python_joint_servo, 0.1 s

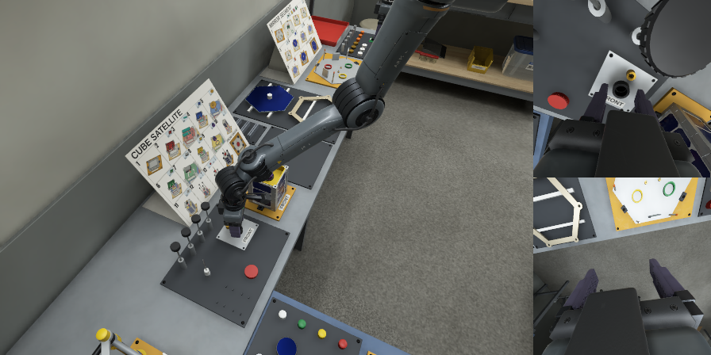R joints -18 102 -44 129 -29 -23 112, 170 -440 278, 0 0 -100, 0 -100 0, 94. L joints 9 1 42 58 13 -65 -35, 349 480 38, 0 0 -100, 33 -94 0, 50. Torso joints 769. Base. Camera 55 901 862, 27 -59 -76, -91 -42 0
right.servo_j([-0.307, 1.787, -0.774, 2.248, -0.513, -0.393, 1.956])
right.gripper.move(0.094)
left.servo_j([0.158, 0.009, 0.741, 1.020, 0.231, -1.133, -0.604])
left.gripper.move(0.050)
torso.move(0.769)
base.move(0.000, 0.000, 0.000)

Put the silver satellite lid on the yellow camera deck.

left.servo_j([0.179, 0.028, 0.747, 0.943, 0.219, -1.090, -0.595])
